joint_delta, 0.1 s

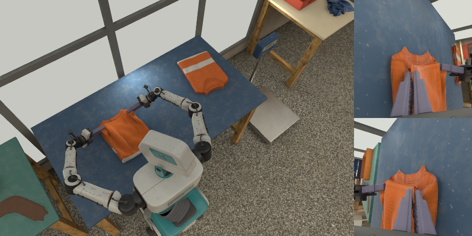R joints 74 34 -85 53 -35 55 0, 649 -101 41, 22 85 -47, -2 -48 -88, 5. L joints 88 36 -115 59 -4 48 -13, 642 112 41, 25 -85 -47, 4 -47 88, 4. Torso joints 270. Base. Camera -302 250 1684, 38 -31 -87, -60 -80 3

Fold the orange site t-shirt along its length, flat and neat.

R490493509482514511496501 L485493509474510524495496 B500500500
